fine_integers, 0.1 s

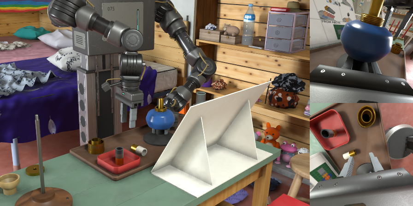R 569 -241 110, -3 -4 -100, -100 0 3, 46. L 563 -95 42, 70 -71 -14, -71 -70 0, 36. Camera 1628 -883 592, -77 55 -32, 58 82 2
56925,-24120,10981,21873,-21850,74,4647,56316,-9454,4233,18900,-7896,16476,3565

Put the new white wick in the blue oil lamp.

58615,-23771,9964,17811,-24989,125,4647,56356,-9438,4190,19045,-7970,16302,2211
